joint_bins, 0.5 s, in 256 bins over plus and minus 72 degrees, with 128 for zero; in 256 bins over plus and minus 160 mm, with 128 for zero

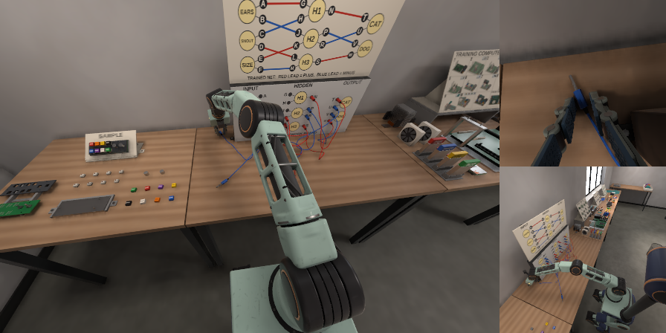R joints -6 64 22 48 -32 46 20, 808 187 26, 45 4 -89, 16 -99 3, 26. Torso joints 236. Base. Head -7 47. Camera -1 125 592, 67 -9 -73, -13 -99 0

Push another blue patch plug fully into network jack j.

128 128 128 127 128 129 128 0 128 128 128 128 128 128
